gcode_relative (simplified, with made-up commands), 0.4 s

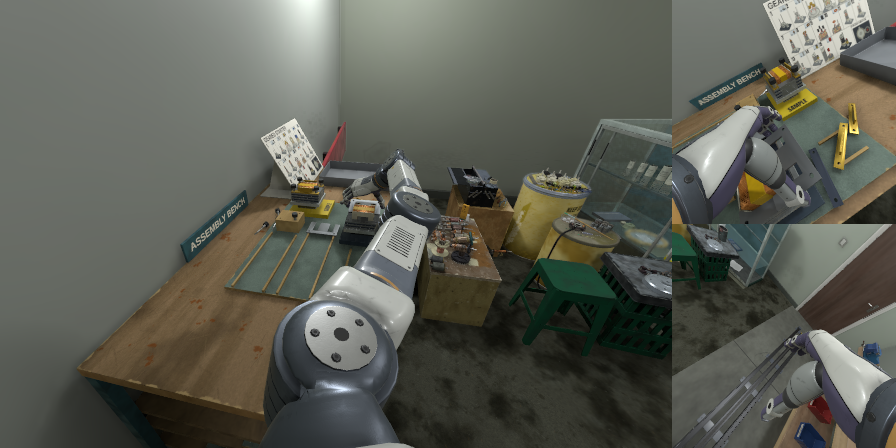R 625 1 275, 0 0 -100, 100 0 0, 96, tips 15 -12 123, 21 106 124, 4 106 125, -13 107 122, -28 104 102. L 262 946 109, 8 31 -95, 88 -47 -8, 96, tips 17 22 118, 21 -112 121, 3 -97 123, -13 -93 122, -28 -110 98. Base. Head 83 31. Camera 61 89 556, 10 85 -52, 99 -12 0

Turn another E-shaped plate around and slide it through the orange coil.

T2 G91 G1 X-7.8 Y-24.5 Z-6.5 A-7.3 B2.6 C-0.3 S96.0
